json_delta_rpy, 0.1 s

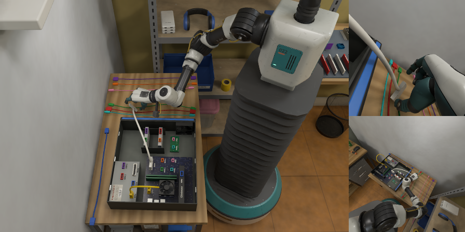R 249 -592 67, 0 -44 -90, 29 -86 42, 41, tips 15 8 124, 15 85 125, 6 43 75, -10 40 66, -21 39 59. Base. Camera 945 29 1215, -52 -29 -81, -49 87 0

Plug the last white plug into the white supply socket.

{"arm": {"position": {"x": -2.0, "y": 1.7, "z": 3.6}, "rotation": {"roll": -1.9, "pitch": -2.8, "yaw": -1.3}}}
